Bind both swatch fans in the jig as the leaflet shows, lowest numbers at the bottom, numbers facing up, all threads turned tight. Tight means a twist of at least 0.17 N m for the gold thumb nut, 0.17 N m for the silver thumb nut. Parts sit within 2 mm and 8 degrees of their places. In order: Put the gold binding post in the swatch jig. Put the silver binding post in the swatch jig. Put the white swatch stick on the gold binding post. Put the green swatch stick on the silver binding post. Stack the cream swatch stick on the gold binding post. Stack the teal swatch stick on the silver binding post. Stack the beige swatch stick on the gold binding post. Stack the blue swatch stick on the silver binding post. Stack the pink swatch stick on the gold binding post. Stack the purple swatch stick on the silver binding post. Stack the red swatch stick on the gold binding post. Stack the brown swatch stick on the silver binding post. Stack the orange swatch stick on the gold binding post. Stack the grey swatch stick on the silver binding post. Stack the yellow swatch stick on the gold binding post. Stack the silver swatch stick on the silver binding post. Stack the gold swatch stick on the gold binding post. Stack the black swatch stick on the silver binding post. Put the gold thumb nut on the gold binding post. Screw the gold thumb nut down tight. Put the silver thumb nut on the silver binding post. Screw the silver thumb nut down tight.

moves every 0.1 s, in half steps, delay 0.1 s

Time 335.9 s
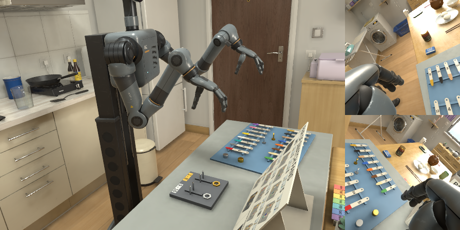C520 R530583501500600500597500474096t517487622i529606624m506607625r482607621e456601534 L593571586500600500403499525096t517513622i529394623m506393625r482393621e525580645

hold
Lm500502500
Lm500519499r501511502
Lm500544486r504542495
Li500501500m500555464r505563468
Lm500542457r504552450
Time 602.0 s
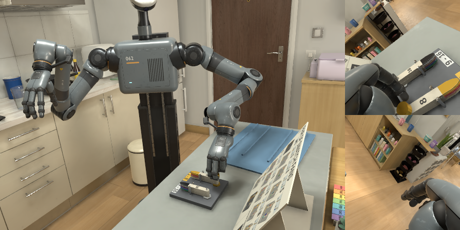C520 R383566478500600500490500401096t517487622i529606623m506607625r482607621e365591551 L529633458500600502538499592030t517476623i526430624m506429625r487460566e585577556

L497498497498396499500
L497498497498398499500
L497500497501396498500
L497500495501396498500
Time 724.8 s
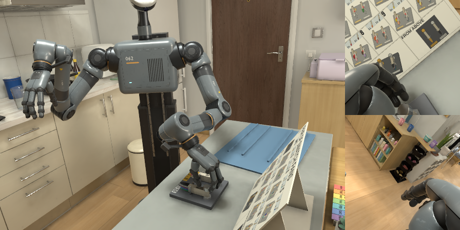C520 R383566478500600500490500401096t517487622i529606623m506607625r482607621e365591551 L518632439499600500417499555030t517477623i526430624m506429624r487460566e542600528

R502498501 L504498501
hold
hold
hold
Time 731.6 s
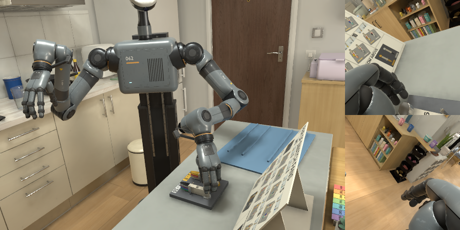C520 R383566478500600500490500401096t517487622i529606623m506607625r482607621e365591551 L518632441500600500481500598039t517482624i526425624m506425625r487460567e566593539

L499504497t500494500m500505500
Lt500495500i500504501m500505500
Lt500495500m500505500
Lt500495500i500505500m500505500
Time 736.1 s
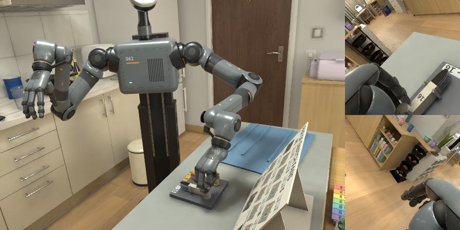C520 R383566477500600500490500401096t517487622i529606623m506607625r482607621e365591551 L519633440500600500573500569012t517467623i525438625m506437624r486457556e579574533

hold
hold
L499498504500494500500t502481493i499510496m500509496
L500498506500488500500t500501500i500501500m500501500
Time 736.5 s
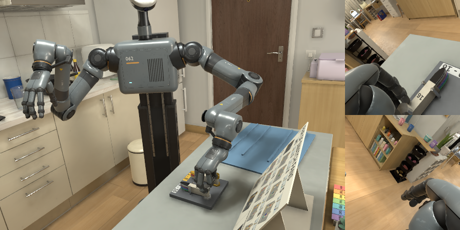C520 R383566477500600500490500401096t517487622i529606623m506607625r482607621e365591551 L519633440500600500575500566012t517467623i525438625m506437624r486457556e579573533

L500500506500488500500i500499500m500499500
L501500504503492499500t500501500i500499500m500499500
Lt500500499i500498500m500498500
L500498500500498500500t500501500i500498500m500498500
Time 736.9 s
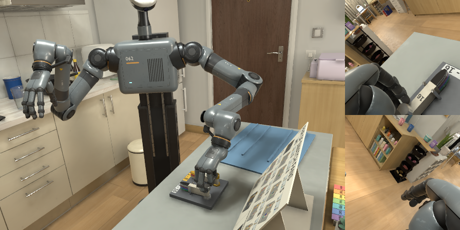C520 R383566478500600500490500401096t517487622i529606623m506607625r482607621e365591551 L519633441500600499570501571017t517470624i525436625m506436625r486457556e580574534

L500494500t500509500i501492500m500492500r500502504
Lt500514499i501490499m500487499r500503506
L500496500t500510500m500490500r500502507
Lt500504500i500496500m500497500r500501506
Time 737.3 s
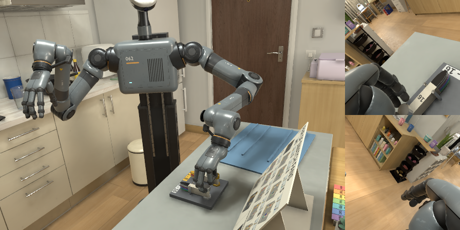C520 R383566478500600500490500401096t517487622i529606623m506607625r482607621e365591551 L519632441500600500570500572032t517477624i526429625m506427625r487459560e580574534

Lm500502500r500500504
Lr500500503
hold
hold
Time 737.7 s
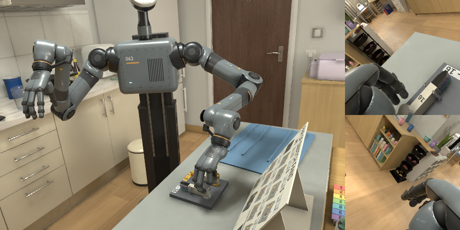C520 R383566478500600500490500401096t517487622i529606623m506607625r482607621e365591551 L519632441500600500569500572040t517481624i526425625m506425625r487460566e580574534

L500500500500464500500
L499500502500430500500
L495500503500416500500
L496498501500414500500
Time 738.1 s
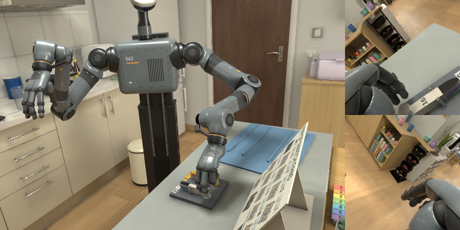C520 R383566478500600500490500401096t517487622i529606623m506607625r482607621e365591551 L519632441500600500543500590040t517481624i526425625m506425624r487460566e579577537

L494500498500412500500
L495500496498420499500
L499500497498450499500
hold
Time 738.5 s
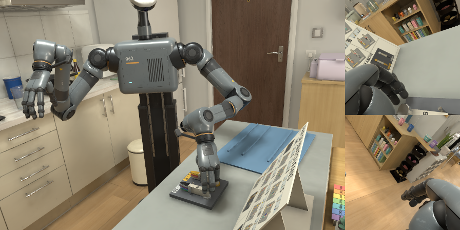C520 R383566478500600500490500401096t517487622i529606623m506607625r482607621e365591551 L518632440499600500490500599039t517481624i526425625m506425624r487460566e569590538

hold
hold
hold
hold
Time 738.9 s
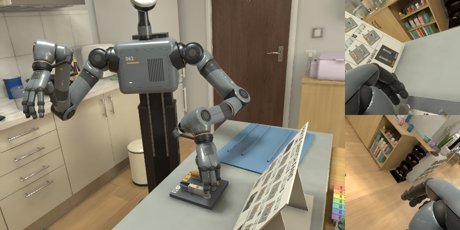C520 R383566478500600500490500401096t517487622i529606623m506607625r482607621e365591551 L518632440500600500482500598039t517481624i526425625m506425624r487460566e567591538

hold
L500500500
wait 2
L501504498t500497500i500504500m500503500
L501506498t500495500i499506500m500505500
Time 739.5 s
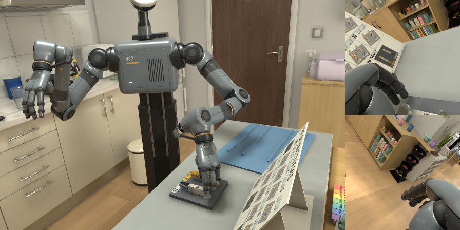C520 R383566478500600500490500401096t517487622i529606623m506607625r482607621e365591551 L518632440500600500482500598039t517481624i526425625m506425624r487460566e567591538

Lm500505500
L500502500t500496500i499506500m500505500
Lt500496500i499506500m500505500
Lt500496500i499506500m500505500
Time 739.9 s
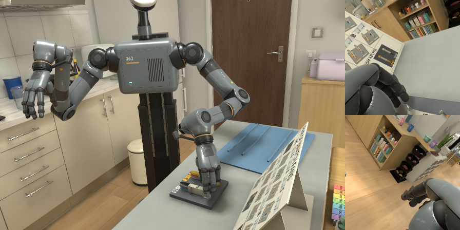C520 R383566478500600500490500401096t517487622i529606623m506607625r482607621e365591551 L518633440500600500482500598028t517476624i525433625m506431624r487460566e567591538

Lt500496500i499506500m500505500
Lt500496500i499506500m500505500
L502502501t500496500m500499500
Lt500495500i500501499m500499500
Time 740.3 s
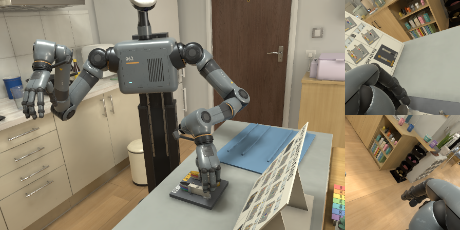C520 R383566478500600500490500401096t517487622i529606623m506607625r482607621e365591551 L518633440500600500482500598019t517472624i525438625m506436625r487460566e567591538

L499502502t501493498i500506498m500504498
L499502502t502480493i499513495m500512496r500500497
Lt503474490i499517494m500515494
Lr500500497
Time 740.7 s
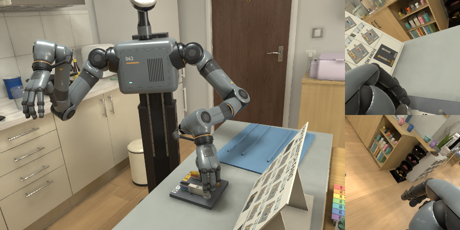C520 R383566478500600500490500401096t517487622i529606623m506607625r482607621e365591551 L518633440500600500482500598015t517469623i525439625m506436624r487460566e567592538

Lt503474490i499516494r500500497
Lt504473489m500514494r500500497
Li499516494r500500497
Lt504472489i499517494r500500497
Lt504472488
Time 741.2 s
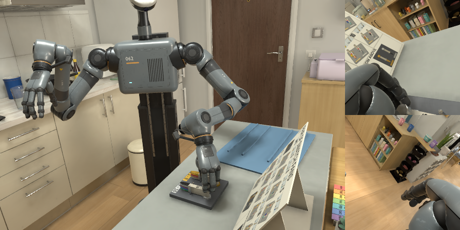C520 R383566478500600500490500401096t517487622i529606623m506607625r482607621e365591551 L518633440500600500482500598013t516469623i525440625m506437624r487460561e567592538

L501500503t504471487i499518493m500515493r500499497
Lt504470487
Lm500516493
Lt505467485i498520491m500518492r500499499
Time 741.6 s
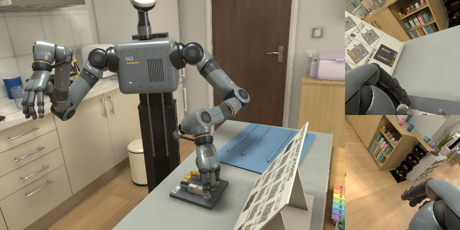C520 R383566478500600500490500401096t517487622i529606623m506607625r482607621e365591551 L518633440500600500482500598013t516468623i525441625m506437624r487459557e567592538

Lt505466484i498521491r500498499
L501500503500508500500
L501500503501522498500
L501498503500532500500
L501498503500538500500
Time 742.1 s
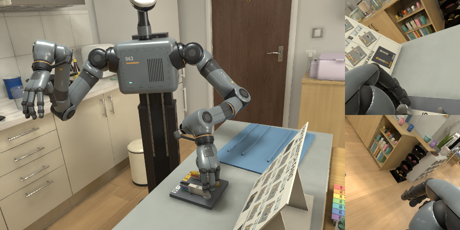C520 R383566477500600500490500401096t517487622i529606623m506607625r482607621e365591551 L518633440500600499489501599012t517468623i525441625m506437624r486457556e568591538

L501498503500530500500
hold
L501498503502504501500
hold
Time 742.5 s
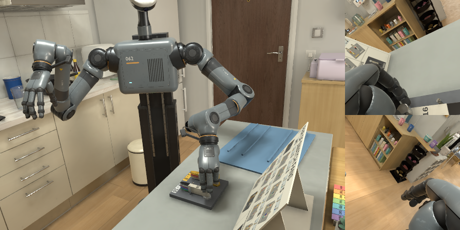C520 R383566477500600500490500401096t517487622i529606623m506607625r482607621e365591551 L518633440500600499508501600012t519468623i525440625m506438624r486457556e572587539

hold
hold
L501500503500520500500
L501500503500538500500
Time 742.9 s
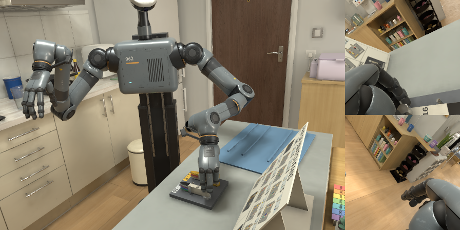C520 R383566477500600500490500401096t517487622i529606623m506607625r482607621e365591551 L518633440500600500510500599012t519468623i525440625m506438624r486457556e572587539

L503498503500528500500
Lt500467484
hold
hold
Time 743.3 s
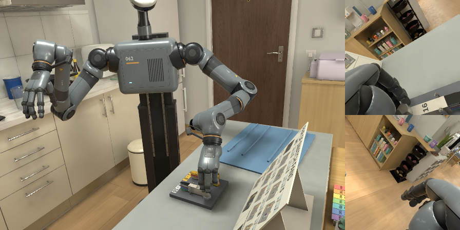C520 R383566477500600500490500401096t517487622i529606623m506607625r482607621e365591551 L518633440500600499526501597012t520468623i525440625m506438624r486457556e575584539

L501500503502514501500
L501500503502526501500
L503498503500530500500
L503498503500528500500
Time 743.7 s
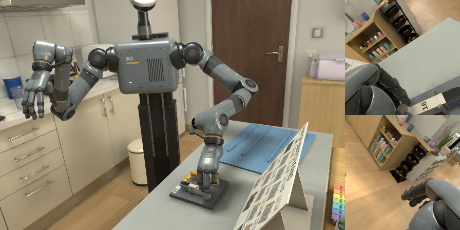C520 R383566477500600500490500401096t517487622i529606623m506607625r482607621e365591551 L518633440500600500537500593012t519468623i525440625m506438624r486457556e576582538

L503498503500518500500
Lt499467484
hold
hold
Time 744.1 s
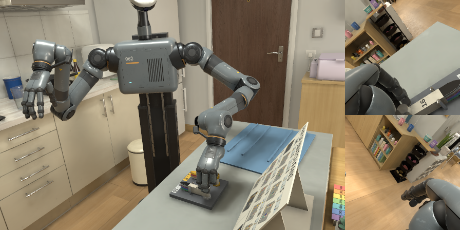C520 R383566477500600500490500401096t517487622i529606623m506607625r482607621e365591551 L518633440500600499546501589012t519468623i525440625m506438624r486457556e578579538

L503498503501520498500
L503498503501536498500
L503498503500528500500
L504498501502512501500t498468485
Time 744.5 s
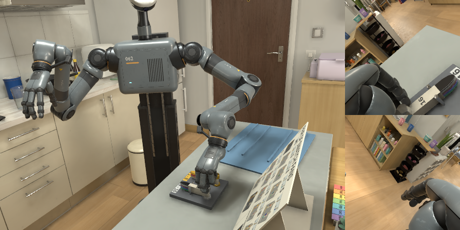C520 R383566477500600500490500401096t517487622i529606623m506607625r482607621e365591551 L518634440500600499557500582012t519467623i525440625m506438624r486457556e579576536

hold
hold
hold
L503498503500488500500t498475490i499516494m500514494
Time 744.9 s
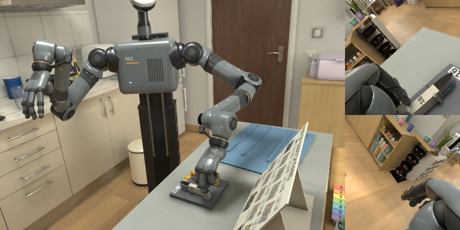C520 R383566477500600500490500401096t517487622i529606623m506607625r482607621e365591551 L518634440500600500561500580012t519467623i525440625m506438624r486457556e579575535

L501498503500474500500t499491497i500506498m500505498
L501498503501474498500t500501500i500499500m500500499
L501498503501482498500t501501500m500499500
L501498503t501501500i500498500m500499500
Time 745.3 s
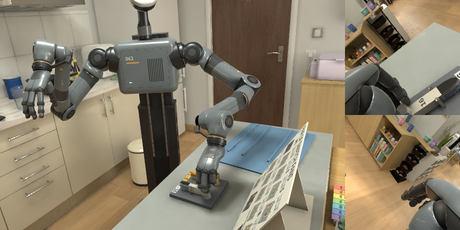C520 R383566478500600500490500401096t517487622i529606623m506607625r482607621e365591551 L518633441500600500548500588016t519469623i525439625m506435625r486457556e579578537

L500496500t500501500i500498500m500499500
L502494501t499505500i501493500m500496500r500501502
L500494500t499511500i501486499m500489499r500502505
Lt498510500m500489499r500503506
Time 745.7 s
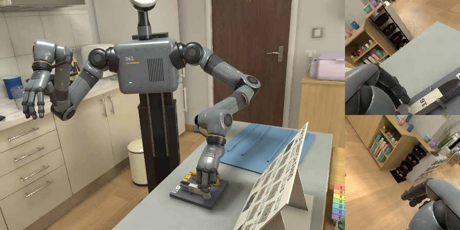C520 R383566477500600500490500401096t517487622i529606623m506607625r482607621e365591551 L519633441500600500546500589023t519472623i525434625m506432625r486457557e578578537

Li501493499m500495499r500502507
Li500499500m500500501r500501505
Lm500502500r500500504
L500500500500494500500m500501500
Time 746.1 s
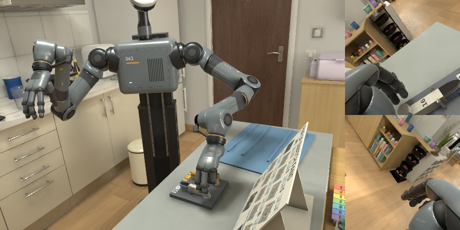C520 R383566478500600500490500401096t517487622i529606623m506607625r482607621e365591551 L518632441500600500546500589040t517481623i526424625m506425625r487460565e578578537

L499498502500464500500i500501500
L497500501500430500500
L497500501500414500500e455556503
L496498499498416499500
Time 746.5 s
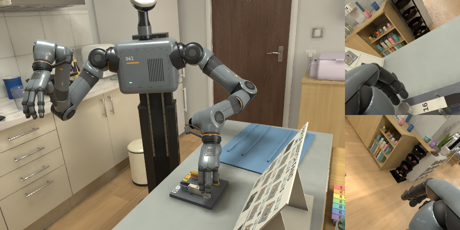C520 R383566478500600500490500401096t517487622i529606623m506607625r482607621e365591551 L518632441500600501513499599039t517481623i526425625m506425624r487460566e575584539

L499498497498448499500
L501500498498480499500
L502500501500496500500
hold
